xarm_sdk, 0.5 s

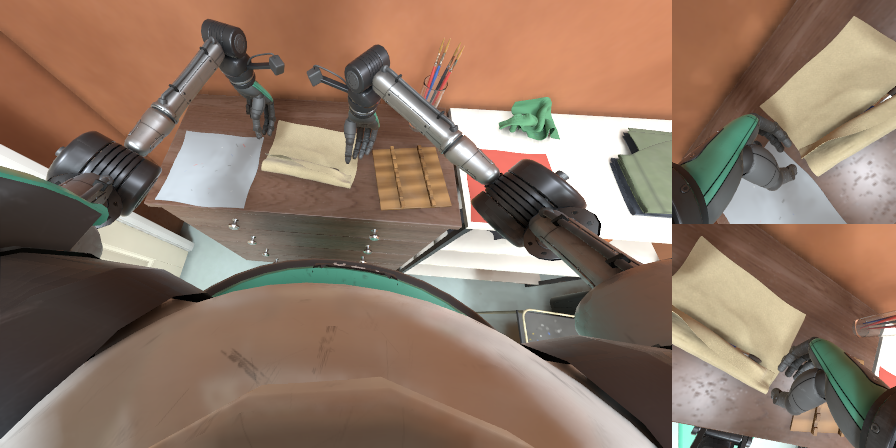R 469 34 238, -51 7 -86, 85 -11 -52, 26, tips 15 26 124, 21 68 125, 4 67 125, -13 68 122, -27 70 109. L 518 288 233, -52 8 -85, -84 12 53, 27, tips 15 -26 124, 23 -68 126, 6 -67 125, -10 -40 66, -22 -39 59. Base. Head 9 66. Camera 72 9 720, 38 6 -92, 15 -99 0
right.set_servo_cartesian([468.6, 34.2, 237.9, -149.0, -0.4, 82.4])
right.set_gripper_position(234)
right.move_thumb(15.1, 26.1, 124.0)
right.move_index(20.9, 67.7, 125.0)
right.move_middle(3.9, 67.3, 125.0)
right.move_ring(-12.6, 67.7, 121.8)
right.move_little(-27.4, 69.9, 109.4)
left.set_servo_cartesian([518.5, 287.8, 233.3, 148.3, 0.2, -98.1])
left.set_gripper_position(236)
left.move_thumb(15.1, -25.8, 124.4)
left.move_index(23.4, -67.5, 125.7)
left.move_middle(6.2, -67.4, 125.4)
left.move_ring(-9.6, -40.1, 65.8)
left.move_little(-21.6, -38.8, 59.1)
base.move(0.0, 0.0, 0.0)
head.move(8.6, 65.8)

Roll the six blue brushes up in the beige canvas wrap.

right.set_servo_cartesian([469.6, 33.1, 242.4, -148.9, -0.4, 82.4])
right.move_thumb(15.0, 26.2, 124.0)
right.move_index(20.9, 67.7, 124.9)
right.move_middle(4.1, 68.2, 125.1)
right.move_ring(-12.1, 67.5, 122.0)
right.move_little(-27.3, 70.0, 109.4)
left.set_servo_cartesian([519.0, 291.5, 237.8, 148.2, 0.2, -98.1])
left.set_gripper_position(343)
left.move_thumb(15.1, -16.3, 125.9)
left.move_index(23.4, -79.0, 127.2)
left.move_middle(6.2, -74.3, 126.4)
left.move_ring(-10.1, -39.6, 73.3)
left.move_little(-21.0, -37.8, 61.6)
head.move(8.5, 65.7)
